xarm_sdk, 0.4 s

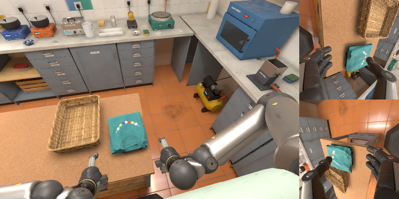R 332 -130 195, 58 0 -82, -82 -1 -58, 89, tips 0 -54 145, 23 53 147, 0 52 147, -23 53 146. L 330 156 188, 58 0 -81, 81 1 58, 89, tips 0 54 145, 23 -53 147, 0 -53 147, -23 -53 147. Base. Camera 129 -18 822, 63 -15 -76, -23 -97 0
right.set_servo_cartesian([332.0, -129.8, 195.3, -144.7, -0.1, -89.4])
right.set_gripper_position(600)
right.move_thumb(0.0, -54.3, 145.3)
right.move_index(23.0, 52.5, 147.0)
right.move_middle(0.0, 52.4, 147.2)
right.move_ring(-23.0, 52.7, 146.4)
left.set_servo_cartesian([330.2, 156.4, 188.4, 144.2, 0.3, 90.5])
left.set_gripper_position(603)
left.move_thumb(0.0, 54.4, 145.2)
left.move_index(23.0, -52.7, 147.0)
left.move_middle(0.0, -52.8, 146.7)
left.move_ring(-23.0, -52.9, 147.0)
base.move(0.0, 0.0, 0.0)

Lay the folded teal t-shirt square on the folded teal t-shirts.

finish()
